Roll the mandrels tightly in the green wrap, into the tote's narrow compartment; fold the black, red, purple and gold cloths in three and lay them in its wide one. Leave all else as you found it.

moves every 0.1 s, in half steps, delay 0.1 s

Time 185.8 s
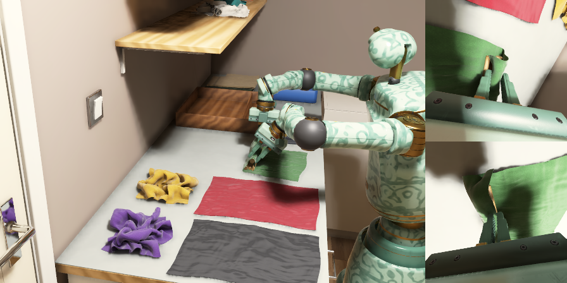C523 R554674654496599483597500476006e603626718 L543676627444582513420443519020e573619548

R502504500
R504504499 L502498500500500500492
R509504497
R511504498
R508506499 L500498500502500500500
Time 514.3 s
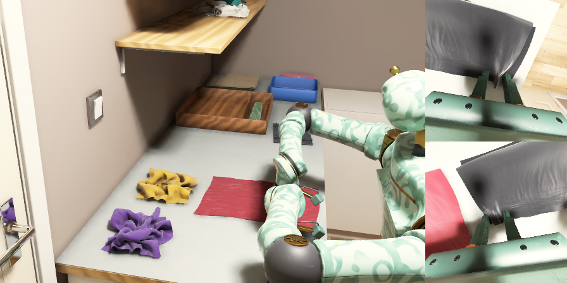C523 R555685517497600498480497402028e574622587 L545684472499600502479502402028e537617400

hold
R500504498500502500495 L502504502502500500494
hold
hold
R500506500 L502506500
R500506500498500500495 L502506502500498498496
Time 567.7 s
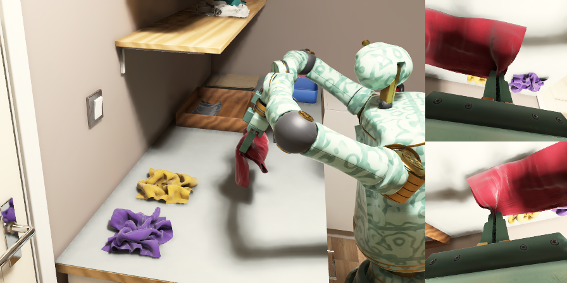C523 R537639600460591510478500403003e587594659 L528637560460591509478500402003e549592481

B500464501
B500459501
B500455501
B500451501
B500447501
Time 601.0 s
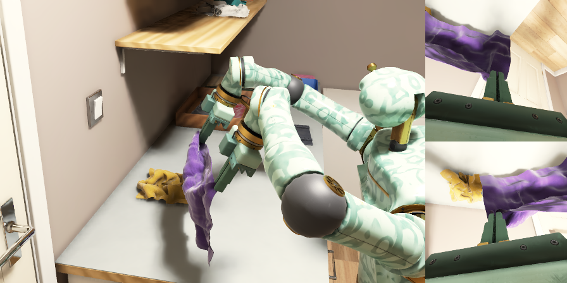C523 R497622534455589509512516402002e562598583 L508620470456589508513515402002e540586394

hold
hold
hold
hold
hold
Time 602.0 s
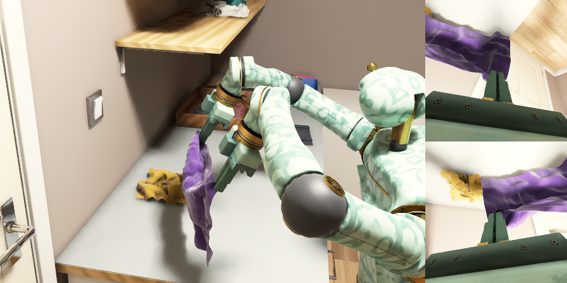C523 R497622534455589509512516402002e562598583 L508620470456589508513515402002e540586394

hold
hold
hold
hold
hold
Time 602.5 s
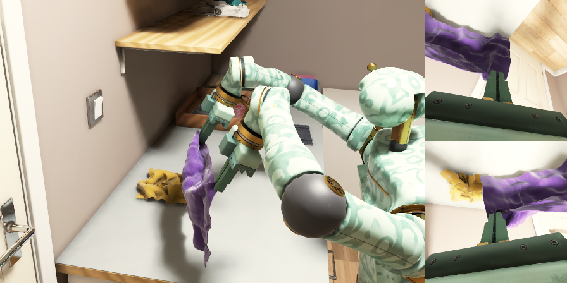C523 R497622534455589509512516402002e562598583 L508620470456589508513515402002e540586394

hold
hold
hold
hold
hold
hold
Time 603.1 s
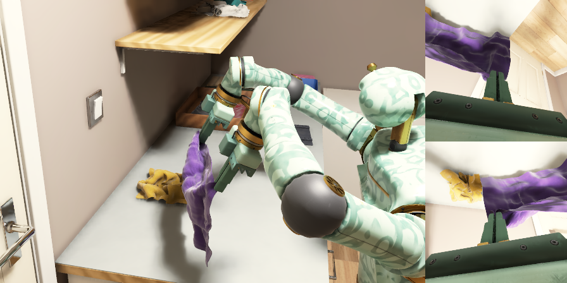C523 R497622534455589509512516402002e562598583 L508620470456589508513515402002e540586394

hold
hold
R500498498500498500500 L503498496
R493498483502490500500 L516498488504496499500
R481500467506480499500 L530498479507492497500
R474500449508470499500 L542498468509488493500
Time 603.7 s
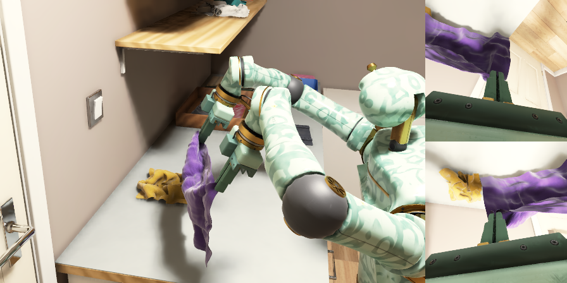C523 R497622533455589508515516402002e561598582 L509620469456589509514516402002e541586393

R469500442508464499500 L548498465511486492500
R470500438508462499500 L552500470511486492500
R474500439506464499500 L551500476511486492500
R479500442504466501500 L545500483510488489500
R483500444502468502500 L542500491510490489500
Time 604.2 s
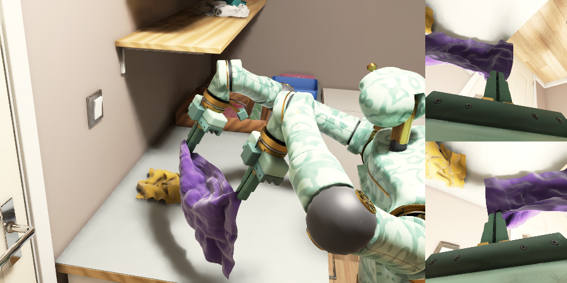C523 R489622519456590502541522412002e554602569 L520620461459591512525524406002e548585382

R486502447502470502500 L539500494510490491500
R486502447502470502500 L537500496510490491500
R486502447501470504500 L535500496510490491500
R486502447501470506500 L535502498508490491500
R488502449501470506500 L533502497508492489500
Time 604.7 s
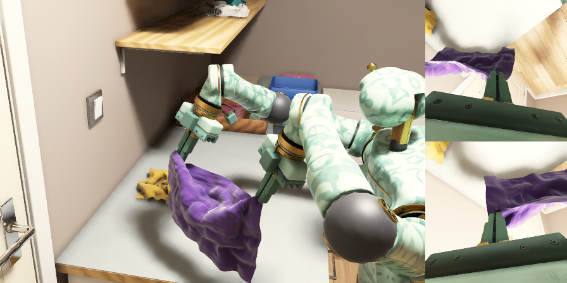C523 R484623503456589489567525430002e550606559 L531621459466592517537530412002e553584378

R490504450499470504500 L531504499508492489500
R491506446499470504500 L530506503506492491500
R493508442497468506500 L529508507505492493500
R498512441497468508500 L530512513505494493500
R501516443497468506500 L530516517504494490500
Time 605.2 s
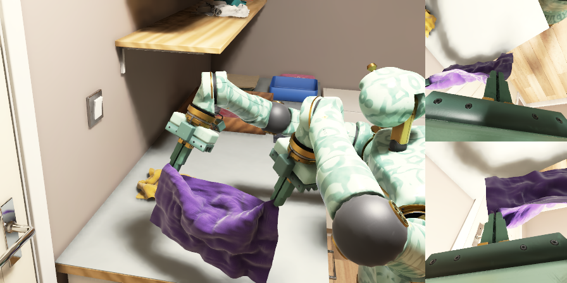C523 R481624489457587476583528451002e547610549 L539622459472594520546531417002e555584376

R501518456497474504500 L525518520504494490500
R501518472497480504500 L518518525503494492500
R503522492500486502500 L515522531503494492500
R506524511504490499500 L512524536505494493500
R508528528507494495500 L512526540506494491500
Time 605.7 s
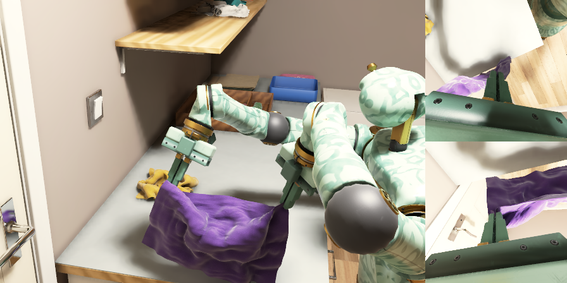C523 R481629479460585466590530469002e546615545 L545627464478595521553530421002e552582381

R510530538511496492500 L511530544506494491500
R511532546514496490500 L510532548505496493500
R512534553514496490500 L512534551505496493500
R512536553512498490500 L512536551505496493500
R512536553512498490500 L512536553505498493500e480492547
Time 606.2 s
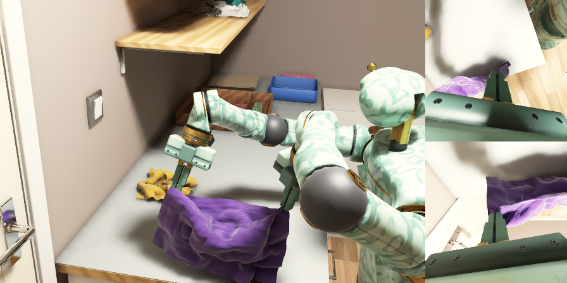C523 R483638489467590473594527477002e546619551 L548636477485596525559529425002e545581392

R512538553512498490500 L512538551505500493500
R512540551510500489500 L512540551505500493500e483496552
R512542553508500489500 L510542552505502493500e489490555
R511544555508500489500 L509542554505502493500e495484558
R511546557508500487500 L511544555505502493500e494490564
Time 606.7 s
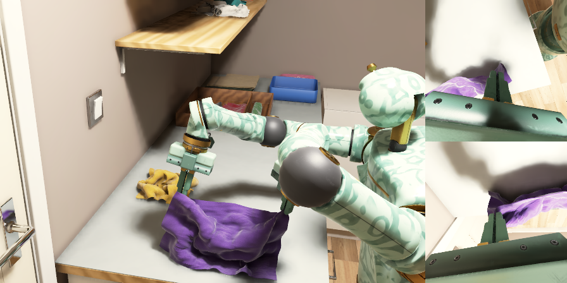C523 R486649503476595481596520480002e547623560 L551647491492596528562527426002e540579406

R511546555508500487500 L511546555505502493500e495492566
R511548557508500489500 L509548554503502492500e501488571
R511546557506500491500 L509546554503500494500e501494571
R511546557506500491500 L509544556505500495500e504498574
R511548557508500491500 L509546556505500495500e500508573
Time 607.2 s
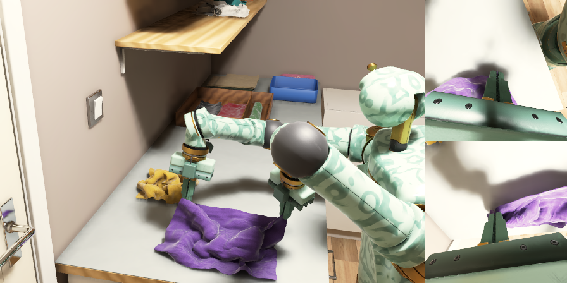C523 R489662519486598487597511480002e550629568 L554660506499595531563525426002e540577425

R511548557508500491500 L509546556505502495500e499514569
R511546557508500491500 L511546557e504514572
R512544553508500491500 L510544552503500496500e505516566
R511538546507500493500 L509538546503500496500e503522557
R510534540507500495500 L505532541
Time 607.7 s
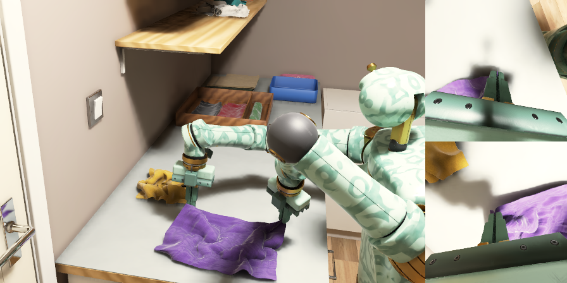C523 R492674534495600493598504481002e553636576 L557673521504594533563524426002e540580444

R508528536507500495500 L506528537500500498500
R507522530507500497500 L505524529
R504518523507500497500 L505518521500500498500
L502508511
R502500502
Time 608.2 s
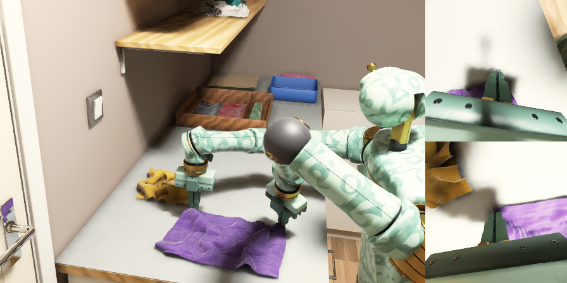C523 R494682543498600499598501481002e556639579 L558681530506594534564522426002e540586454

L502498500
R502498500 L502498500
hold
R500500500500500500510 L500500500498500500510
R500502498500500500506 L500502498493502493506
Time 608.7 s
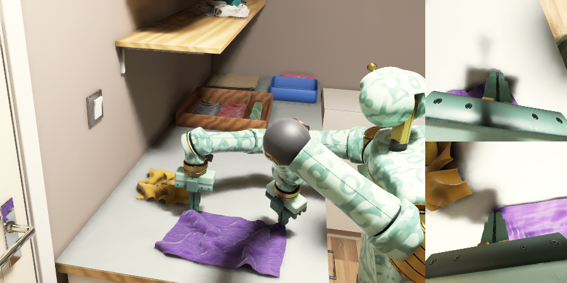C523 R494682543499600500598501481002e556639579 L558681531506594534564522426002e540587455

R500504498 L500504498485504481503
R500508498500500498508 L499506496482504477500
R500508498500500498517 L499508496482504477510
R500506498 L503506496489502482500
R500504500500500500510 L505504497498502489510
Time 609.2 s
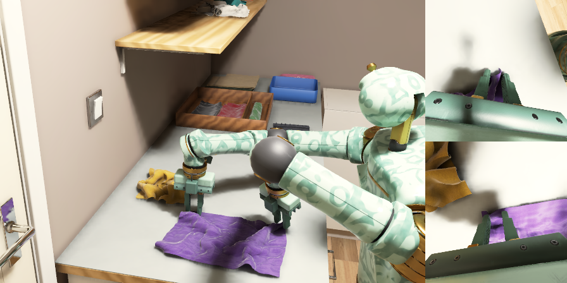C523 R493684543500600500598500481024e555640578 L558682530519595523564506423024e534597454

L503502496503500494500
R500500500 L505500497505500495500
R496500501 L507500493505500497500
R488500502 L512500490
R477498504 L518498487
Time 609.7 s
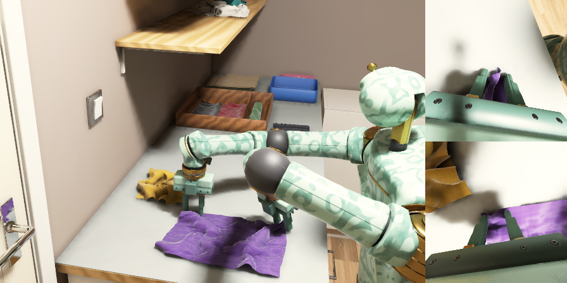C523 R493685543500600500598500481034e555640578 L559683529528593522563499422034e532601451

R468498507 L525498482
R465498506 L526498478
R465498506 L524498478
R473498506 L520498479
R481498503 L513498480
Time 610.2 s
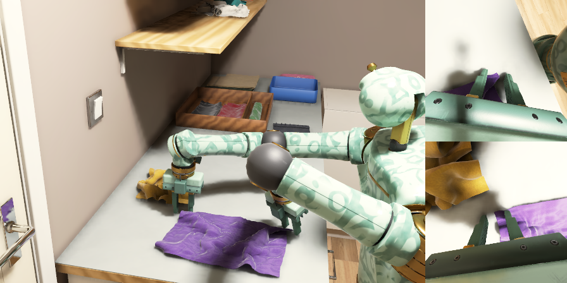C523 R484685545500600500598500481034e551638570 L564683524528593523563500422034e532597449

R489492502500504500500 L505492481500504500500
R498484502502508502503 L497482481498508502503
R502470502501516504500 L490468484495512505500
R504460503501524504500 L488458486495518507500
R506458499499528504500 L485454483495520507500
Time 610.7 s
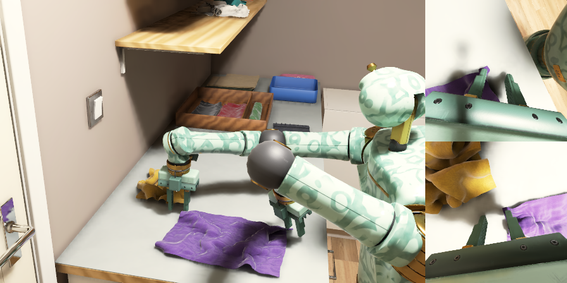C523 R482682545499600500597501475037e550636568 L565679519527594520559500419037e532594446

R506462499499530504500 L481456483495520507500
R506468499500530502500 L473462481494522509500
R506474499500530502503 L467466480494522511503
R506476499499530504500 L453470476494520513500
R508476499499532504500 L441470476493520515500
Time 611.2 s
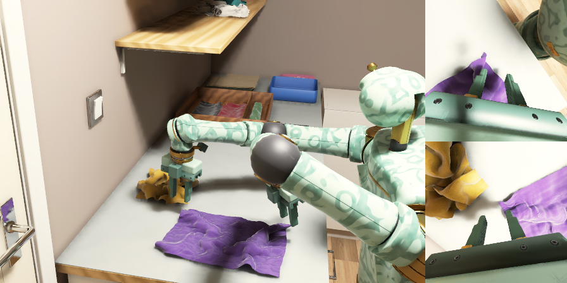C523 R483673545496600501586504450040e551631571 L558668514522597511542500409038e533590441

R511476498500532502500 L429472474493522515500
R511478498500534502500 L419472475495524515500
R511482498497534504500 L413476476495524517500
R511482498497536504500 L411476477495522517500
R511484498497536504500 L412480480495522515500
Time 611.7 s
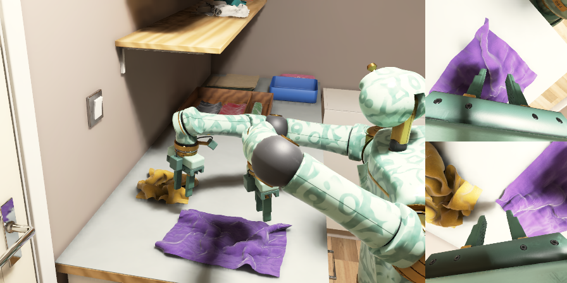C523 R485668545494600502569506428040e552627575 L541661509511599504524501403040e533588436

R511486496498536502503 L412484480495520515503
R511490496498534502500 L418488482498518514500
R511492498498532502500 L423490487498518512500
R511496498498532502500 L428496492498516510500
R509498497496534501500 L430502495501516508500
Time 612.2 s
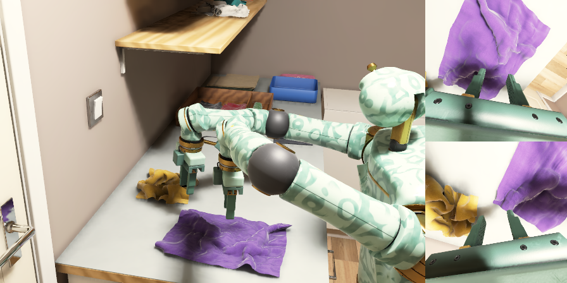C523 R488664544492600503539506408043e554623578 L515657503498600500504500400043e531591433

R509498497496534501500 L430506497501514506500
R509498497496536501500e505500509 L430508497501514506500
R511498498495536503500 L431510499499514506500
R510500500498536502500 L433510499499514506500
R508498499498532502500 L441510500501512506500
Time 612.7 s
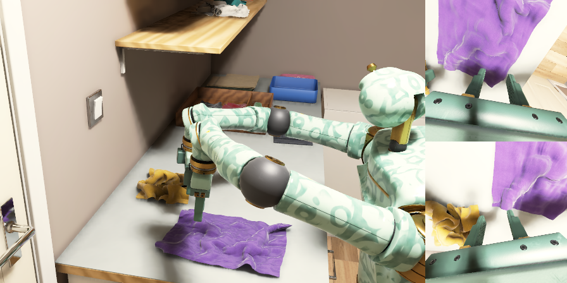C523 R490664543491600502507503400043e555622580 L496659503493600501490500400043e528599435

R507498497498528502500 L447510501501510506500
R507498497498522502500 L457510501499508504500
R506498499498518502500 L469508503
L481504503502502502500
hold
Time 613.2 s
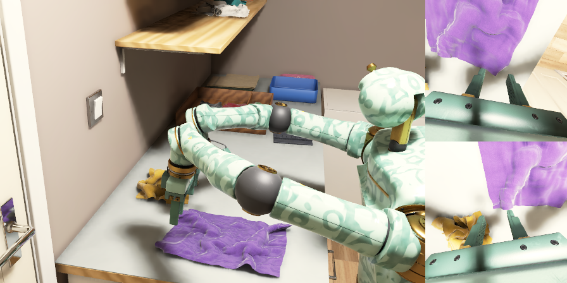C523 R492664543490599502483501401043e556620582 L483662503491600501482499402043e527606440

R500498498500500500500
hold
R502500500500500500493 L502500500500500500497
R498510500498500498500 L496510501
R492522499499500496494 L489524502498500500500
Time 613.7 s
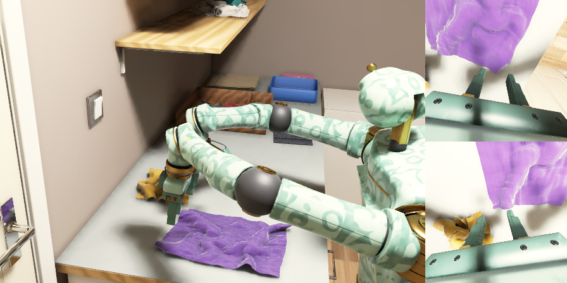C523 R492664543490599502482500402036e556620582 L482662503490599502481500402040e527606441

R488534498499500496500 L483538505498500498500
R488540496499500496494 L479546507498500498496
R488542496499500496500 L481548507498500498500
R490542496501500496500 L485546504500500498500
R494542497501500496500 L489542502500500498500
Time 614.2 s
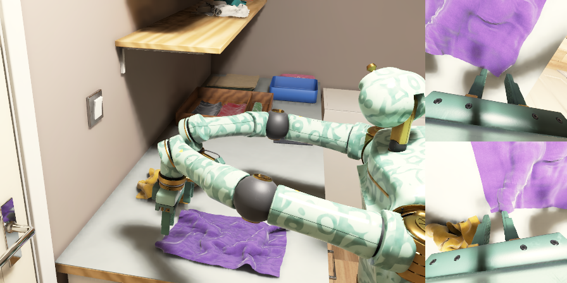C523 R489672543494600501481500402024e554625578 L478671504492600501481499402036e527615447

R496542497 L494540501500500498500
R498536498498500498500 L498534502
R500528500 L500528502498500498500
R500516500 L500516500
R502508500 L500504500500500500500
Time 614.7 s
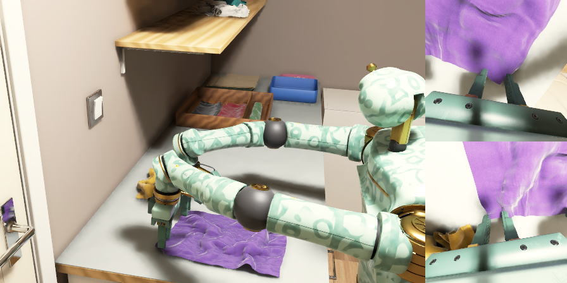C523 R487683542497600500481500402024e553631575 L476682505495600500482499402036e527622451

L500500500
hold
hold
R500496498500500500516 L502496498500500500503
R501496492 L500498500
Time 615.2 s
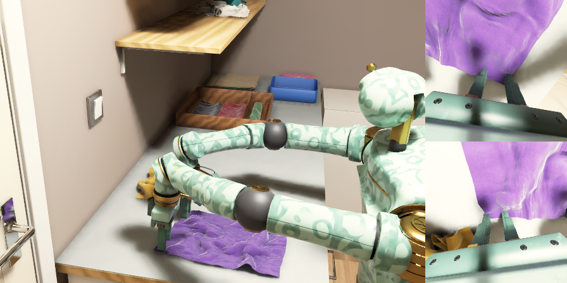C523 R488685542497600500481500402024e553632576 L476683505495600500482499402036e528623452

R500498488 L499500504
R500498490 L502500502502502500497
R501498496500502502500 L502498500
hold
R502500500500500500500
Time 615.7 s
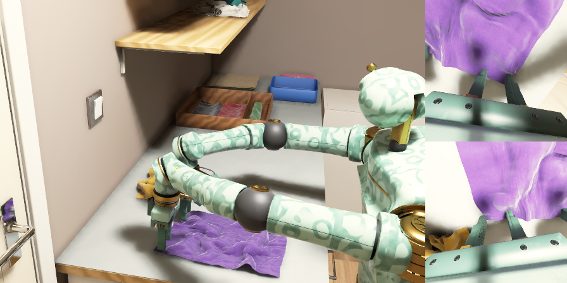C523 R487685540497600500481500402040e552632574 L475683506495600501481500402036e528623452

hold
hold
L502498500500500502503
hold
L500498500500498500497
